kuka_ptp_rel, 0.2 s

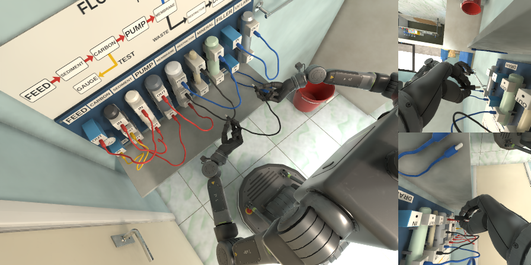R joints 10 51 -30 113 -88 35 -22, 437 -128 143, 68 71 19, -19 41 -89, 6, tips 14 38 124, 25 60 125, 6 59 125, -10 43 56, -22 42 51. L joints 4 33 -29 98 -49 45 -53, 411 62 128, 64 -61 46, 37 78 51, 6, tips 15 -34 124, 24 -54 125, 6 -56 125, -10 -43 56, -22 -42 51. Torso joints 378. Base. Camera 151 337 972, 35 -16 -92, -64 -76 -11

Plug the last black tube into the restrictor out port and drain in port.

R: PTP_REL {A1 3.09, A2 -3.57, A3 0.11, A4 -5.94, A5 2.43, A6 1.29, A7 -8.11}
R: GRIP(0.0)
L: PTP_REL {A1 4.56, A2 -4.96, A3 1.18, A4 -7.30, A5 -0.17, A6 2.69, A7 -6.81}
L: GRIP(0.0)
